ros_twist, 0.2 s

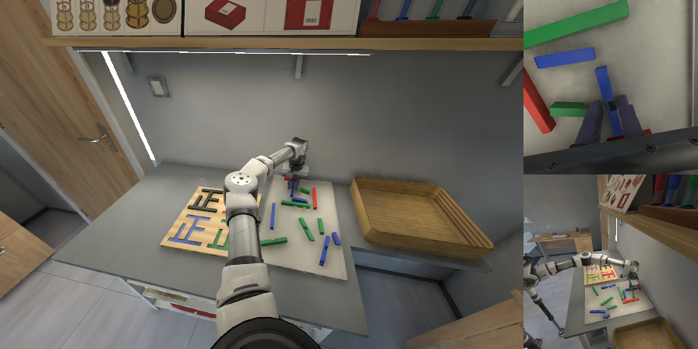R 899 -115 26, 0 0 -100, 18 98 0, 24. Base. Head 3 38. Camera 256 4 600, 79 4 -62, 5 -100 0

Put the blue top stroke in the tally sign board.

twist: {linear: {x: 0.000, y: 0.000, z: -0.002}, angular: {x: 0.00, y: 0.00, z: 0.00}}
gripper: {position: 0.002}
cmd_vel: {linear: {x: 0.000, y: 0.000}, angular: {z: 0.00}}
head: {pan: 0.00, tilt: 0.00}
